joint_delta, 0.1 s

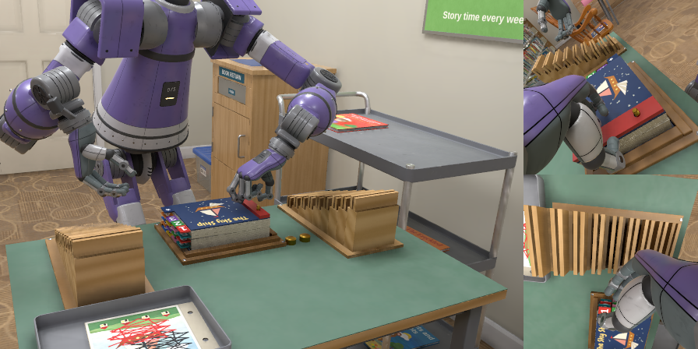R joints 5 36 32 130 67 -99 145, 365 -309 181, 64 65 -42, -30 -30 -91, 28, tips 15 26 125, 21 68 126, 4 69 125, -12 69 121. L joints 77 33 -78 96 90 -60 -52, 398 -2 74, -3 -2 -100, 25 97 -2, 22, tips 16 -22 107, 16 -73 108, 7 -44 74, -10 -40 66. Torso joints 457. Base. Camera 1293 -787 538, -70 64 -31, 66 75 4

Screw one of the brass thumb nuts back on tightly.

R501501501501501499501501t500500500i500500500m500500500r500499500 L525519496533496514562499t500500500i500501500m500500500r500500500
